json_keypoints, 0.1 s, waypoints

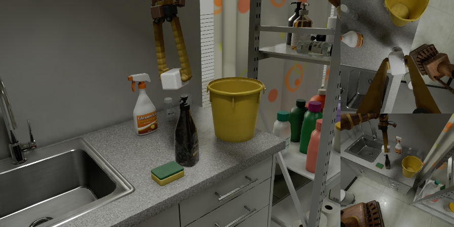R 659 522 315, -4 -12 -99, -38 -92 12, 59. Camera -263 355 553, 91 19 -37, 18 -98 -6
{"arm": {"points": [663.6, 536.6, 434.2, 674.2, 558.4, 310.3, 644.5, 486.3, 319.9]}}

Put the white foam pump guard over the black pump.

{"arm": {"points": [656.4, 513.5, 422.0, 665.7, 533.1, 299.1, 639.5, 470.2, 306.2]}}
